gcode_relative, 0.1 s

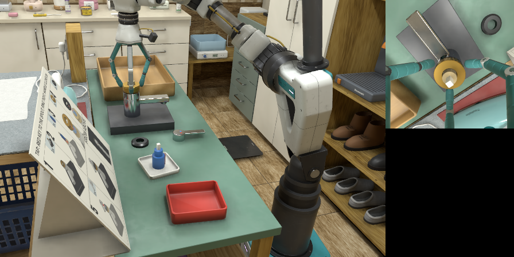R 576 -191 136, 0 0 -100, 87 49 0, 60, tips 0 -37 199, 31 18 199, -31 18 199. Base. Camera 597 908 585, -18 -86 -48, -98 18 5

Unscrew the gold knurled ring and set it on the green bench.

G91 G1 X0.0 Y-0.1 Z0.3 A0.0 B0.0 C-12.1 S59.8
